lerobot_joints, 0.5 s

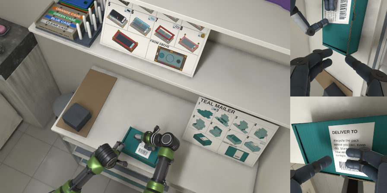R joints -2 26 71 56 -89 99, 634 -73 86, 2 29 -96, -8 -95 -29, 24, tips 0 -20 130, 12 21 132, -12 19 131. L joints -28 7 109 -2 -112 22, 544 19 138, 69 -6 -72, -72 7 -70, 24, tips 0 21 145, 12 -20 147, -12 -20 147. Torso joints 678. Base. Camera 183 -193 1407, 48 14 -87, 36 -93 5
{"right_j1.pos": -1.7, "right_j2.pos": 25.9, "right_j3.pos": 70.7, "right_j4.pos": 56.4, "right_j5.pos": -88.6, "right_j6.pos": 98.9, "right_grip.pos": 19, "right_thumb_x.pos": 0.0, "right_thumb_y.pos": -20.4, "right_thumb_z.pos": 129.7, "right_index_x.pos": 11.5, "right_index_y.pos": 21.3, "right_index_z.pos": 131.8, "right_middle_x.pos": -11.5, "right_middle_y.pos": 19.3, "right_middle_z.pos": 130.9, "left_j1.pos": -28.3, "left_j2.pos": 6.8, "left_j3.pos": 109.3, "left_j4.pos": -1.9, "left_j5.pos": -112.2, "left_j6.pos": 22.3, "left_grip.pos": 19, "left_thumb_x.pos": 0.0, "left_thumb_y.pos": 21.5, "left_thumb_z.pos": 145.1, "left_index_x.pos": 11.5, "left_index_y.pos": -20.0, "left_index_z.pos": 146.5, "left_middle_x.pos": -11.5, "left_middle_y.pos": -19.8, "left_middle_z.pos": 146.6, "t1.pos": 677.9, "forward.pos": 0.0, "left.pos": 0.0, "turn_left.pos": 0.0}

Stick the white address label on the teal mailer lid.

{"right_j1.pos": -1.7, "right_j2.pos": 25.9, "right_j3.pos": 67.4, "right_j4.pos": 56.6, "right_j5.pos": -86.9, "right_j6.pos": 96.3, "right_grip.pos": 18, "right_thumb_x.pos": 0.0, "right_thumb_y.pos": -20.6, "right_thumb_z.pos": 129.7, "right_index_x.pos": 11.5, "right_index_y.pos": 19.0, "right_index_z.pos": 130.9, "right_middle_x.pos": -11.5, "right_middle_y.pos": 19.0, "right_middle_z.pos": 131.5, "left_j1.pos": -27.7, "left_j2.pos": 6.7, "left_j3.pos": 109.2, "left_j4.pos": -2.0, "left_j5.pos": -112.2, "left_j6.pos": 21.7, "left_grip.pos": 20, "left_thumb_x.pos": 0.0, "left_thumb_y.pos": 22.1, "left_thumb_z.pos": 145.6, "left_index_x.pos": 11.5, "left_index_y.pos": -20.1, "left_index_z.pos": 146.5, "left_middle_x.pos": -11.5, "left_middle_y.pos": -20.2, "left_middle_z.pos": 146.7, "t1.pos": 677.8, "forward.pos": -0.1, "left.pos": 0.0, "turn_left.pos": 0.0}
